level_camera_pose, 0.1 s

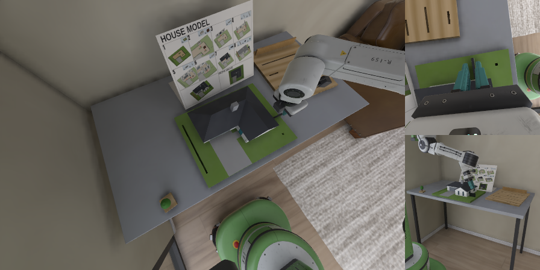R 323 459 288, 39 90 20, 46 0 -89, 17. Base. Head -29 69. Camera 1349, 0 93 36, 100 0 0
R581615322539590520546500411017 B500500500 E500500

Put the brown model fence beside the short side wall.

B503495500
